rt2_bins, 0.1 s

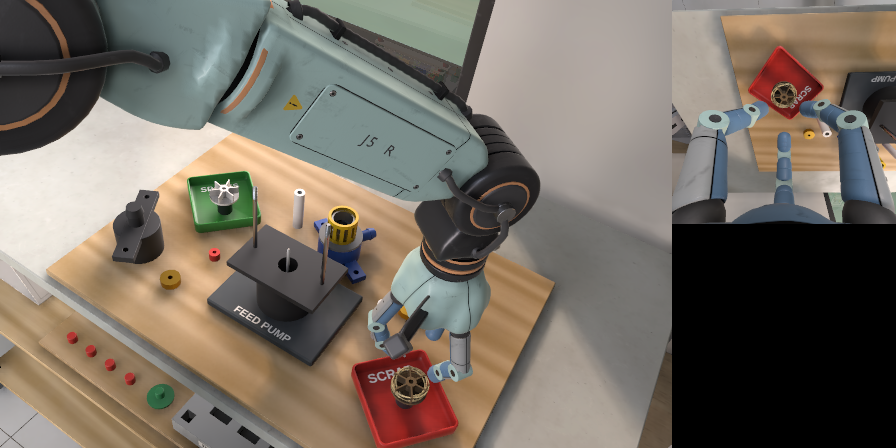R 380 -368 130, 1 -1 -100, 63 78 0, 42, tips 0 -29 147, 25 15 147, -25 15 147. Camera -19 -392 689, 67 24 -71, 41 -91 9

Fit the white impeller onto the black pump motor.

0 130 132 146 129 129 127 179 128 128 128 128 128 128 128 128 128
